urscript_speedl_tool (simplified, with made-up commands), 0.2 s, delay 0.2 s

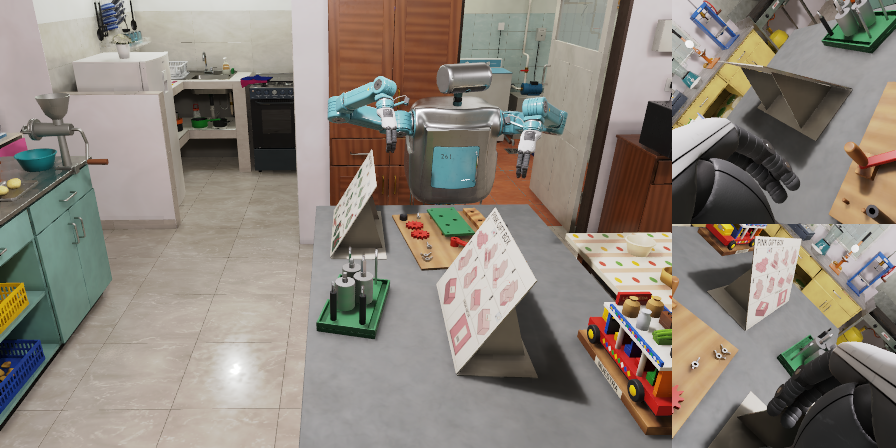R 191 537 1876, 0 100 0, 1 0 -100, 27, tips 15 26 124, 24 68 126, 7 68 125. L 618 576 1705, 0 100 0, 33 0 94, 30, tips 15 -24 125, 24 -69 125, 7 -69 125. Base. Camera 854, 0 41 91, 100 1 0

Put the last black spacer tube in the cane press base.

right: speedl(in_tool([0.000, 0.000, 0.000, 0.00, 0.00, 0.00]), a=5)
right: rq_move(182)
right: set_thumb([0.000, 0.000, 0.000])
right: set_index([0.000, 0.000, 0.000])
right: set_middle([0.000, 0.000, 0.000])
left: speedl(in_tool([0.045, -0.051, 0.221, 0.00, 0.01, 0.12]), a=5)
left: rq_move(175)
left: set_thumb([0.000, 0.000, 0.000])
left: set_index([0.000, 0.000, 0.000])
left: set_middle([0.000, 0.000, 0.000])
set_base([0.000, 0.000, 0.00])
